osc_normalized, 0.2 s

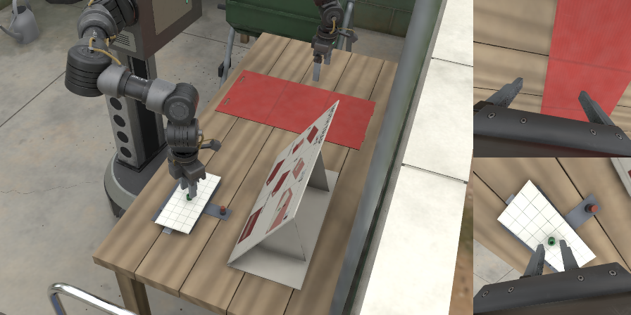R 524 -512 856, 0 0 -100, 93 -37 0, 30. L 630 151 892, 1 -5 -100, 7 -100 5, 110. Base. Camera 1082 -1236 1872, -35 62 -70, 87 50 1

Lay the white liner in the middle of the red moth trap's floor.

[0.003, 0.005, -0.087, 0.000, 0.000, 0.000, 0.45, 0.000, 0.000, 0.000, 0.000, 0.000, 0.000, -1.00, 0.000, 0.000, 0.000]
